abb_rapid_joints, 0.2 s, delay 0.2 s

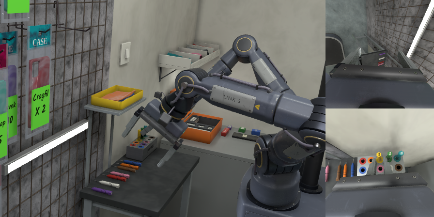R joints 7 47 11 97 -121 20 100, 646 -175 99, 69 5 -72, 8 -100 0, 19. L joints -59 -40 -58 111 -55 65 -80, 372 432 290, 50 -2 -87, 86 7 50, 110. Torso joints 507. Base. Camera -66 1416 713, 36 -89 -28, -91 -40 10
T_ROB_R: MoveAbsJ [6.9,47.3,10.9,97.3,-120.8,20.2,99.7], vmax, fine, tool0;
T_ROB_R: g_MoveTo 19.1;
T_ROB_L: MoveAbsJ [-59.2,-39.6,-57.8,110.9,-54.8,64.6,-80.3], vmax, fine, tool0;
T_ROB_L: g_MoveTo 110.0;
Set_torso [506.6];
Set_base [0.0,0.0,0.0];

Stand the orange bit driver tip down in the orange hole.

T_ROB_R: MoveAbsJ [6.9,45.6,11.1,99.1,-120.3,20.3,99.6], vmax, fine, tool0;
Set_base [0.0,-0.1,0.0];
